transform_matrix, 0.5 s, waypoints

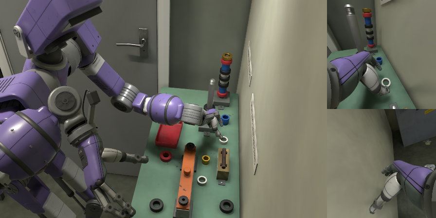R 397 -376 1258, 85 7 -52, -7 -97 -25, 96, tips 15 -12 123, 21 106 124, 4 106 125, -13 107 122. L 596 245 855, 53 0 -85, -1 -100 0, 38, tips 15 -10 125, 15 -82 125, 6 -44 74, -10 -40 66. Base. Camera 519 -823 1852, -11 75 -65, 99 15 0
right matrix: 0.525 -0.072 0.848 0.397 -0.248 -0.966 0.072 -0.376 0.814 -0.248 -0.525 1.258; gripper: 0.096; thumb: 0.015 -0.012 0.123; index: 0.021 0.106 0.124; middle: 0.004 0.106 0.125; ring: -0.013 0.107 0.122
left matrix: 0.849 -0.008 0.529 0.596 -0.007 -1.000 -0.004 0.245 0.529 0.000 -0.849 0.855; gripper: 0.038; thumb: 0.015 -0.010 0.125; index: 0.015 -0.082 0.125; middle: 0.006 -0.044 0.074; ring: -0.010 -0.040 0.066
base: 0.000 0.000 0.000

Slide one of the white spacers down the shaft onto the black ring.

right matrix: 0.524 -0.071 0.849 0.397 -0.248 -0.966 0.073 -0.376 0.815 -0.249 -0.524 1.258
left matrix: 0.848 -0.004 0.531 0.611 -0.002 -1.000 -0.005 0.252 0.531 0.003 -0.848 0.828; gripper: 0.033; thumb: 0.015 -0.012 0.124; index: 0.015 -0.080 0.125; middle: 0.006 -0.043 0.074
